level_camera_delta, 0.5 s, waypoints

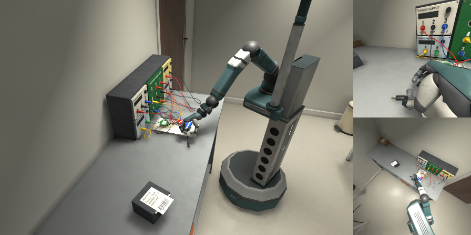R 65 800 952, -14 72 -68, -97 3 23, 12, tips 18 28 106, 18 66 108, 6 43 75. Base. Camera 857, 0 58 81, 100 0 0

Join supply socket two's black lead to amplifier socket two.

R498556474505492503501t500500500i500500500m500500501 B500500500
